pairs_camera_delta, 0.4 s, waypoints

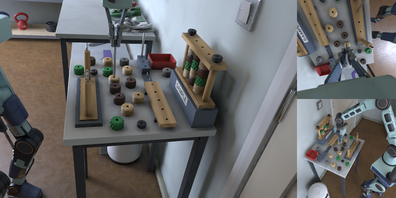R -118 -208 889, -11 82 57, -97 3 -23, 7. Camera 541, 11 -82 -57

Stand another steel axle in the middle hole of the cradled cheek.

position x=-53 y=+51 z=-67 rotation rx=-0.2 ry=-0.2 rz=+0.4 grip=-7
